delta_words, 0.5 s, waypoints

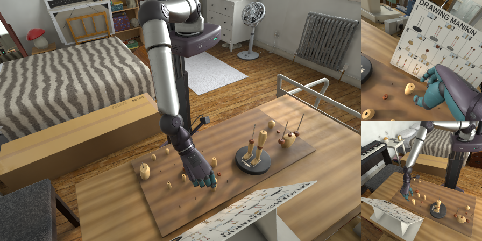R 40 623 419, 19 98 10, 46 0 -89, 26, tips 15 18 124, 15 75 126, 6 44 74, -10 40 66, -21 39 59. Base. Camera 721, -5 64 76, 100 8 0

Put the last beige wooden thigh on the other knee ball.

R right 20 down 37 away 11 tipaway 0 open 1t500500500i500500499m500500500r500500500l500500500 B500500500
